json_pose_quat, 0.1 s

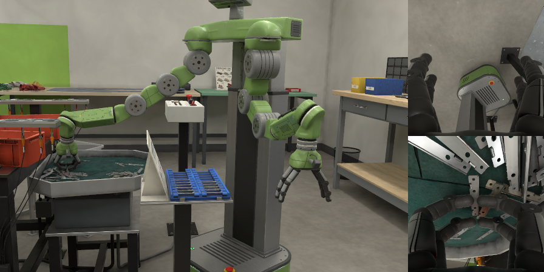R 565 -559 8, -8 -33 -94, 96 -27 1, 3, tips 19 -10 130, 18 9 129, -18 9 130, -18 -8 130. L 245 540 114, 0 0 -100, 83 -56 0, 126, tips 18 74 147, 18 -74 147, -18 -74 147, -18 74 147. Base. Camera 1234 1228 514, -64 -75 -18, -77 64 2
{"right": {"position": [0.565, -0.559, 0.008], "rotation": [0.110, 0.786, 0.594, -0.134], "gripper": 0.003, "thumb": [0.019, -0.010, 0.130], "index": [0.018, 0.009, 0.129], "middle": [-0.018, 0.009, 0.130], "ring": [-0.018, -0.008, 0.130]}, "left": {"position": [0.245, 0.540, 0.114], "rotation": [0.000, 0.883, 0.470, 0.001], "gripper": 0.126, "thumb": [0.018, 0.074, 0.147], "index": [0.018, -0.074, 0.147], "middle": [-0.018, -0.074, 0.147], "ring": [-0.018, 0.074, 0.147]}, "base": [0.000, 0.000, 0.000]}

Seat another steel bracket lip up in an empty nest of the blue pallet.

{"right": {"position": [0.562, -0.558, 0.003], "rotation": [0.105, 0.785, 0.595, -0.139], "gripper": 0.000, "thumb": [0.019, -0.006, 0.130], "index": [0.018, 0.007, 0.130], "middle": [-0.018, 0.005, 0.130], "ring": [-0.018, -0.004, 0.130]}, "left": {"position": [0.245, 0.539, 0.114]}}
